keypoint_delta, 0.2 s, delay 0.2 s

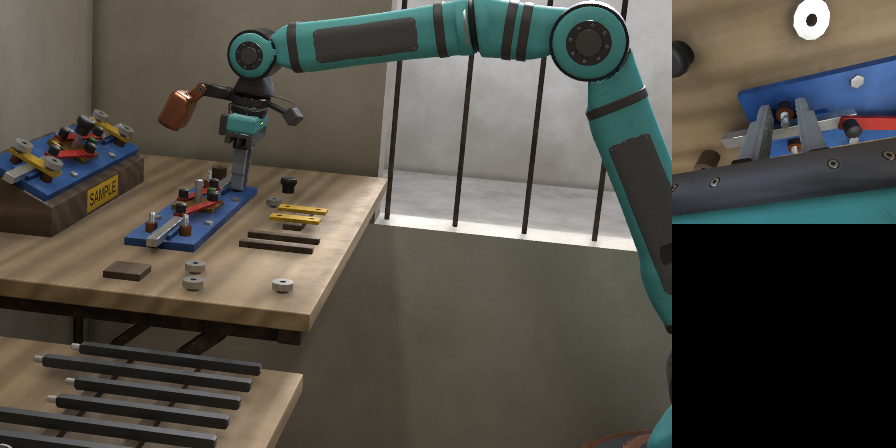R -140 417 1912, -9 100 1, -16 0 -99, 26. Camera 447, 2 24 97, 100 -7 0

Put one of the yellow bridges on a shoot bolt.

R507468494498500495500500504
